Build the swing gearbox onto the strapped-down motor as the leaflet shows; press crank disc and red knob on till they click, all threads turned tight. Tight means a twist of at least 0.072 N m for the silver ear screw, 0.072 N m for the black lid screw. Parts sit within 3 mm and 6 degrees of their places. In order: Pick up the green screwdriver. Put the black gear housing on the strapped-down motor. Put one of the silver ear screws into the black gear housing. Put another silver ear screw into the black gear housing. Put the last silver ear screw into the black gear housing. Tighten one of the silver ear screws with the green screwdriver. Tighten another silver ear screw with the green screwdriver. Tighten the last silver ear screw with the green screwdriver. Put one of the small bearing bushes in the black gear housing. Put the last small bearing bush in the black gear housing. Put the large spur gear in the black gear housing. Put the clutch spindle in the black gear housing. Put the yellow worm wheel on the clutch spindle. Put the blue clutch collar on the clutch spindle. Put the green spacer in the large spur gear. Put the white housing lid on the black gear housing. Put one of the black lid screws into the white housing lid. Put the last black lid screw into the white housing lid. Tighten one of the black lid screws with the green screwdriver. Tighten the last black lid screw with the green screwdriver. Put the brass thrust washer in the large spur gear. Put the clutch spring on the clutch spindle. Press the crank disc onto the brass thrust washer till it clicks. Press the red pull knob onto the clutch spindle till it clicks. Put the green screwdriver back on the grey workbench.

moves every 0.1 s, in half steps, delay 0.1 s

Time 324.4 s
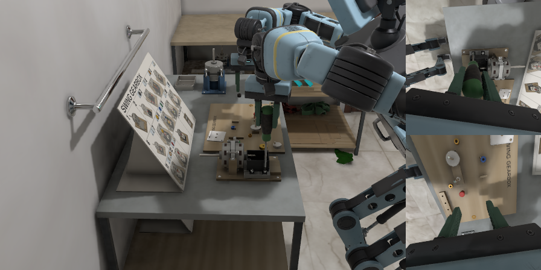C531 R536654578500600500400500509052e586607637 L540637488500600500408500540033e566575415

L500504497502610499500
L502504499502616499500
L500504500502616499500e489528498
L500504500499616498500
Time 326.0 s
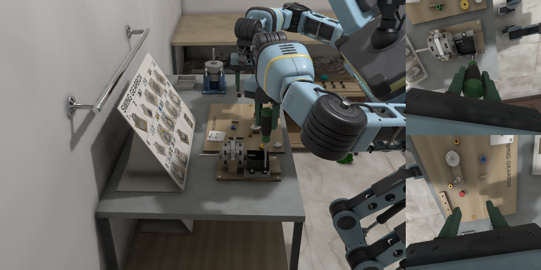C531 R536654578500600500400500509052e586606637 L540637487500600501581500441033e558598413

L498506501500616500500
L500506500500618500500e494522502
L500506500500618500500
L500506500500616500500e496514501
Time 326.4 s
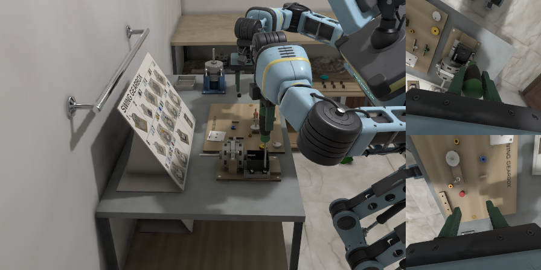C531 R536654578500600500400500509052e586606637 L540637488500600501507500400033e557601414

L498500501500578500500
L500492500500528500500e498506504
L499490498500468500500e498500501
L500494500498416501500
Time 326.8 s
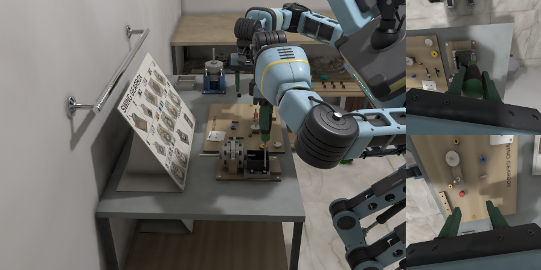C531 R536654578500600500400500509052e586607637 L540636488500600501466501406033e556603415

L500498500498390501500
L500500500498386501500
L500500497500386500500e507480493
L502500499500386500500
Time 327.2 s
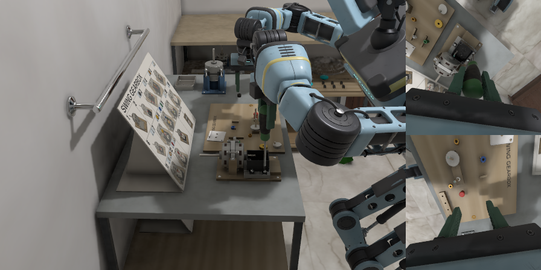C531 R536654578500600500400500509052e586607637 L540636488500600500544500410033e556602414

L502498499498384501500
L503500500498384501500e506480498
L501498502500384500500
L500498500500384500500
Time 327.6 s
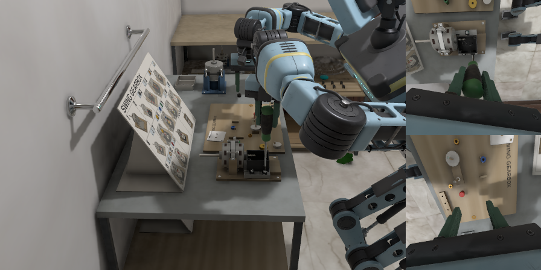C531 R536654578500600500400500509052e586606637 L540636487500600500597500475033e558597413

L500500500500386500500e508478497
L501500502500384500500
L503498500498384501500
L500500500498384501500e508474501
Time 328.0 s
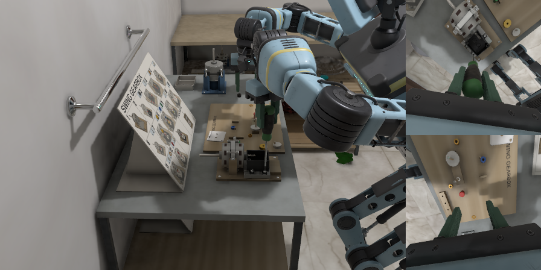C531 R536654578500600500400500509052e586606637 L540636488500600501581500558033e559593413

L500500500500384500500
L501498502500386500500
L500500500500386500500e508478501
L498500501500384500500
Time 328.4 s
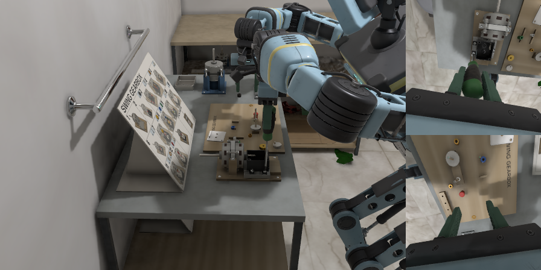C531 R536654578500600500400500509052e586607637 L540636488500600500520500598033e561588413

L498498501500384500500
L501498502498384501500e511472505
L500498500498384501500
L500500500500388500500e512472504
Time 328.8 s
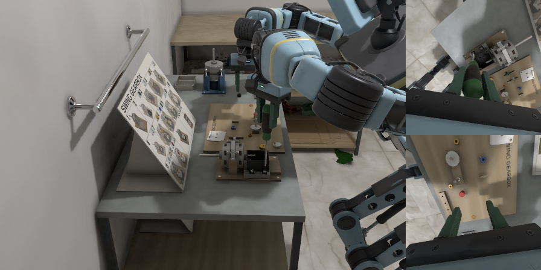C531 R536654578500600500400500509052e586607637 L540636488500600500438500578033e563583414

L498500501500422500500
L500498500500470500500
L500500500500494500500
hold
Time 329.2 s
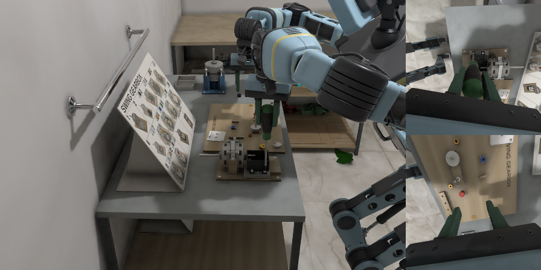C531 R536654578500600500400500509052e586606637 L540636488500600500406500533033e564579414

hold
hold
hold
hold
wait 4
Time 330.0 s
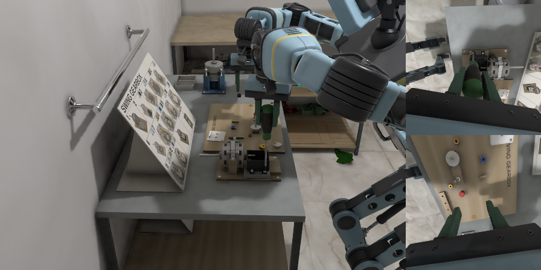C531 R536654578500600500400500509052e586606637 L540636488500600500406500533033e564579414

hold
L500506500
L500512500500508500500
L500510500500548500500
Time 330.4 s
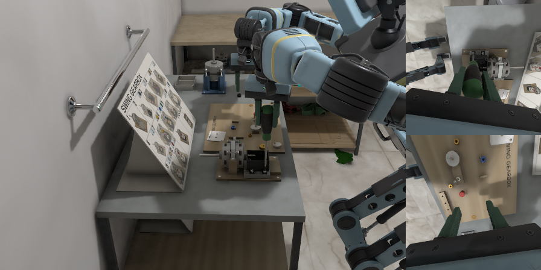C531 R536654578500600500400500509052e586606637 L540637488500600500406500534033e564579414

L502506499500592500500e490522497
L502506499500612500500
L500506497502616499500e489528495
L499506498500616497500
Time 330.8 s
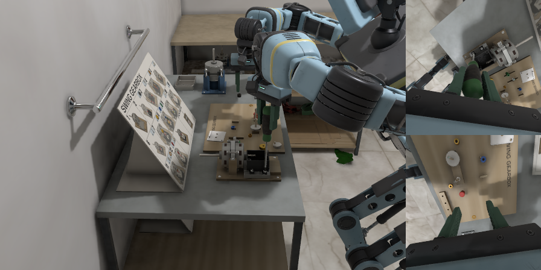C531 R536654578500600500400500509052e586607637 L540637488499600500437500578033e563583413

L499506498499618498500e490524500
L502506499500618500500
L500506497500618500500
L499506498499616498500e492524499
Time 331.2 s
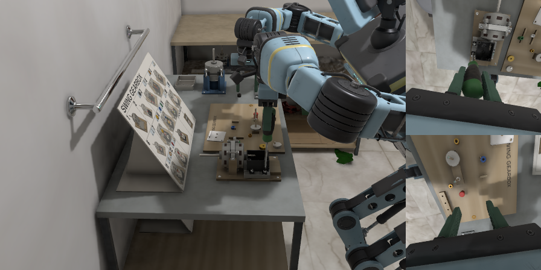C531 R536654578500600500400500509052e586607637 L540637488499600500529500596033e561589413

L499506498499616498500
L499506498499618498500e492520503
L499506498500618500500
L499506498500618500500
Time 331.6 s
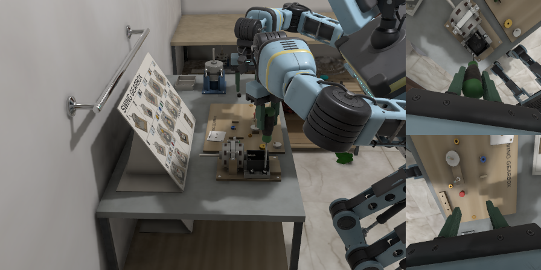C531 R536654578500600500400500509052e586606637 L540637488500600500587500549033e559593413

L499506498500616500500e494520502
L497506500499616498500
L497506500499618498500e494520502
L497506500500618500500
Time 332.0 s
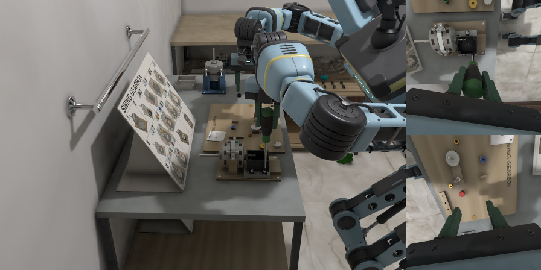C531 R536654578500600500400500509052e586607637 L540637488500600500590500455033e558598413

L499506498500616500500e496518501
L499506498500618500500
L498506501500616500500e495516503
L498506501500618500500
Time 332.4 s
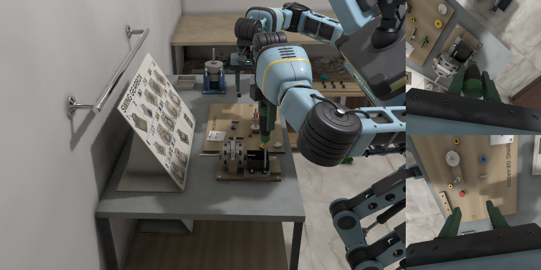C531 R536654578500600500400500509052e586606637 L540637488500600501525501403033e557602414

L498506501500610500500e497512502
L500498500500570500500
Re498500501 L499492498500518500500e504478499
L499492498498456501500e509462496
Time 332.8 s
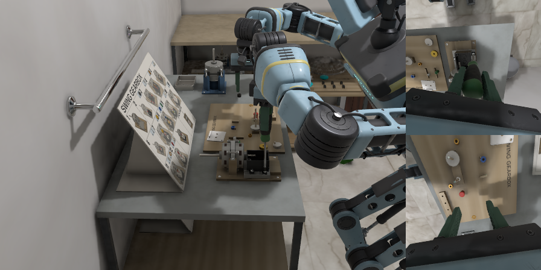C531 R536654578500600500400500509052e586607637 L540637488500600500463500407033e556604415

L500494500498408501500e510466493
L502498499500388500500
L499498498500384503500
L502500499498386501500e507482495
